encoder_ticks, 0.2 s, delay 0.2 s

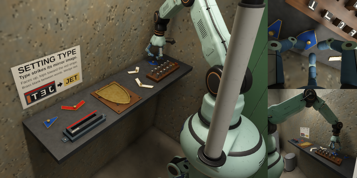R joints 34 41 84 5 50 -123, 465 -321 58, -1 0 -100, 6 100 0, 28, tips 0 -25 133, 18 10 132, -18 10 132. Torso joints 283. Base. Camera -118 738 691, 45 -66 -60, -79 -61 8
2431,2513,3002,2104,2613,643,28,0,-25,133,18,10,132,-18,10,132,283,0,0,2048

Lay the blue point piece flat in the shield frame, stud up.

2430,2523,3004,2106,2598,643,19,0,-21,132,16,9,131,-16,9,131,283,0,0,2048
